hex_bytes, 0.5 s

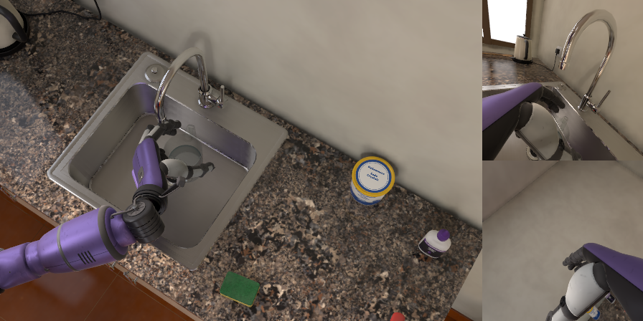R 23 1137 -63, -27 -4 96, 93 -25 26, 168, tips 26 -19 216, 37 182 218, 7 183 219, -22 184 213, -49 181 180. L -190 1719 742, 58 64 50, 65 0 -76, 136, tips 26 -1 218, 41 -163 220, 11 -163 220, -17 -70 116, -37 -68 104. Camera 2668, -2 93 38, 100 2 0

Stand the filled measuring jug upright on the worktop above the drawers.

80080080080080080000080080080080080080080080080080080080080080080047769F9D079375985530F800800800800800800800800800800800800800800800
